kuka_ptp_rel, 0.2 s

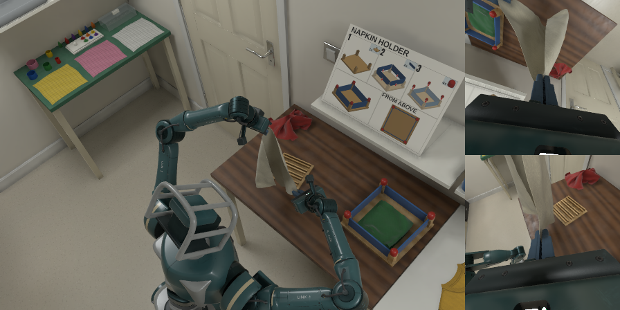R joints 122 51 -111 111 -43 39 -36, 450 -55 1013, 17 78 -60, 98 -21 1, 2. L joints 143 22 -99 74 -66 100 62, 471 110 1222, 42 0 -91, -17 98 -8, 2. Torso joints 265. Base. Camera -168 -657 2369, 33 53 -78, 73 -67 -14

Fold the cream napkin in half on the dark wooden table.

R: PTP_REL {A1 2.42, A2 0.81, A3 0.51, A4 -0.90, A5 0.56, A6 6.61, A7 -0.01}
R: GRIP(0.0)
L: PTP_REL {A1 -0.21, A2 1.49, A3 1.31, A4 2.53, A5 -0.19, A6 0.24, A7 -5.94}
L: GRIP(0.0)
